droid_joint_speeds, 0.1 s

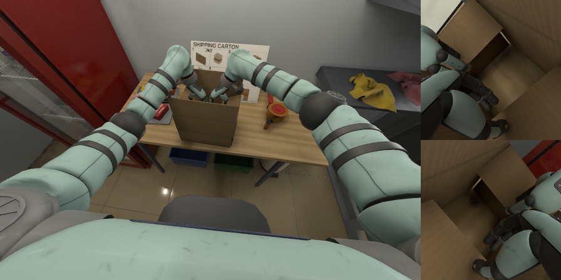R joints 78 19 -63 53 114 -86 -17, 544 3 166, -2 -25 -97, 5 97 -26, 24, tips 13 23 104, 18 60 105, 3 60 105. L joints 59 18 -21 60 98 -122 -20, 550 118 160, 1 29 -96, 5 96 29, 24, tips 13 -24 104, 18 -60 106, 4 -61 105. Torso joints 361. Base. Camera 79 7 618, 53 5 -84, 9 -100 0

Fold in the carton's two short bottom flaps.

[0.01, -0.09, -0.28, -0.16, -0.17, -0.24, 0.14, 0.71, -0.002, -0.009, 0.002, 0.000, 0.000, 0.000, -0.002, -0.010, 0.004, 0.00, 0.00, -0.22, -0.18, -0.37, 0.03, -0.11, 0.69, -0.002, 0.019, -0.001, 0.000, 0.000, 0.000, 0.000, 0.000, 0.000, 0.000, 0.000, 0.000, 0.00]
